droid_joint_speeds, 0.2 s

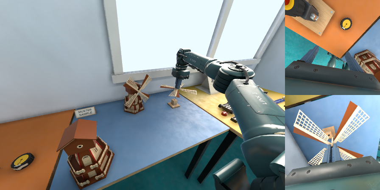R joints 106 44 -103 38 -82 98 -96, 571 -485 172, 0 -1 -100, -100 2 0, 6. L joints 127 74 -112 111 104 -99 57, 385 360 171, 0 -1 -100, 35 -94 1, 87. Torso joints 256. Base. Camera 113 -35 449, 80 -33 -50, -38 -92 0

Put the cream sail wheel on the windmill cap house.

[0.23, 0.42, 0.02, 0.87, -0.02, 0.12, 0.46, 1.00, -0.01, -0.01, 0.00, -0.01, 0.00, 0.00, 0.00, 0.21, 0.000, 0.000, 0.000, 0.00]
